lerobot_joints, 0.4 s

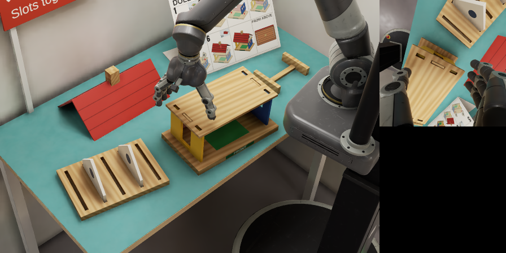R joints -30 20 2 122 -14 41 12, 448 227 206, 4 0 -100, 98 19 4, 137, tips 0 -89 177, 30 73 179, 0 72 178, -30 71 178. Torso joints 818. Camera -325 1272 1443, 41 -57 -72, -79 -61 3
{"j1.pos": -29.6, "j2.pos": 20.5, "j3.pos": 1.6, "j4.pos": 122.4, "j5.pos": -13.6, "j6.pos": 41.1, "j7.pos": 11.8, "grip.pos": 90, "thumb_x.pos": 0.0, "thumb_y.pos": -88.6, "thumb_z.pos": 176.6, "index_x.pos": 30.3, "index_y.pos": 72.8, "index_z.pos": 178.5, "middle_x.pos": 0.0, "middle_y.pos": 72.0, "middle_z.pos": 178.3, "ring_x.pos": -30.3, "ring_y.pos": 71.1, "ring_z.pos": 178.4, "t1.pos": 817.9}

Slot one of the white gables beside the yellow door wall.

{"j1.pos": -31.9, "j2.pos": 27.9, "j3.pos": 6.4, "j4.pos": 110.2, "j5.pos": -17.5, "j6.pos": 44.3, "j7.pos": 2.2, "grip.pos": 69, "thumb_x.pos": 0.0, "thumb_y.pos": -70.3, "thumb_z.pos": 176.1, "index_x.pos": 30.3, "index_y.pos": 55.7, "index_z.pos": 178.5, "middle_x.pos": 0.0, "middle_y.pos": 54.4, "middle_z.pos": 178.3, "ring_x.pos": -30.3, "ring_y.pos": 53.5, "ring_z.pos": 178.5, "t1.pos": 817.9}
